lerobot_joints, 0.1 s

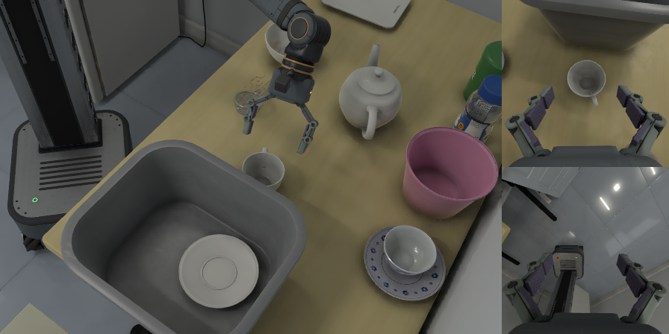R joints 57 0 59 0 -116 0, 641 -215 183, 0 0 -100, 0 -100 0, 106. L joints 17 58 60 90 -71 -65, 552 549 106, 53 -36 -77, -56 -83 0, 105. Torso joints 752. Camera 1181 340 940, -56 15 -81, 19 98 5
{"right_j1.pos": 56.6, "right_j2.pos": 0.1, "right_j3.pos": 59.3, "right_j4.pos": 0.1, "right_j5.pos": -115.8, "right_j6.pos": 0.0, "right_grip.pos": 100, "left_j1.pos": 17.4, "left_j2.pos": 58.3, "left_j3.pos": 60.0, "left_j4.pos": 89.9, "left_j5.pos": -70.9, "left_j6.pos": -65.2, "left_grip.pos": 99, "t1.pos": 752.5}

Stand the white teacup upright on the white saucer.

{"right_j1.pos": 56.6, "right_j2.pos": 0.1, "right_j3.pos": 59.3, "right_j4.pos": 0.0, "right_j5.pos": -115.8, "right_j6.pos": 0.0, "right_grip.pos": 100, "left_j1.pos": 17.0, "left_j2.pos": 58.4, "left_j3.pos": 59.7, "left_j4.pos": 90.3, "left_j5.pos": -70.8, "left_j6.pos": -65.6, "left_grip.pos": 99, "t1.pos": 752.5}
